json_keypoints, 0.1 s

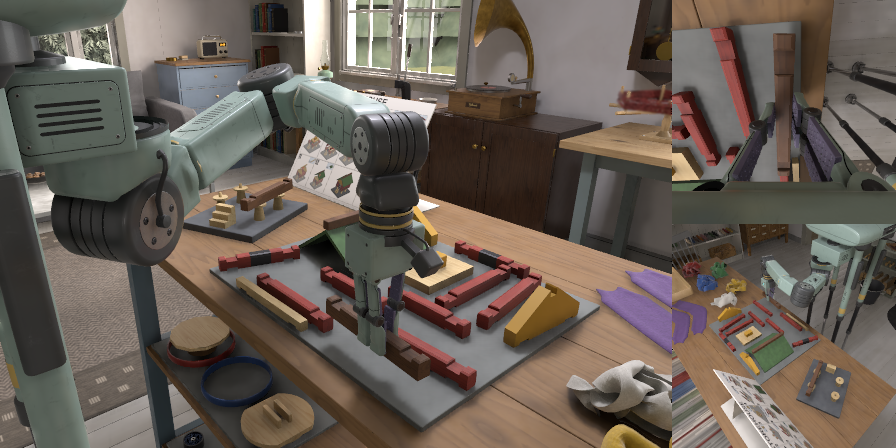R 468 -198 878, 0 0 -100, -100 5 0, 19. Base. Camera 65 -613 1253, 58 73 -37, 78 -62 0
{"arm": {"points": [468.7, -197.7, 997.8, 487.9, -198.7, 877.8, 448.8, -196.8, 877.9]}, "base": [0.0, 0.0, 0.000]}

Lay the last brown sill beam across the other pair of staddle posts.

{"arm": {"points": [469.9, -192.9, 998.8, 484.3, -193.4, 878.8, 454.9, -192.4, 878.9]}, "base": [-0.2, -0.1, 0.000]}
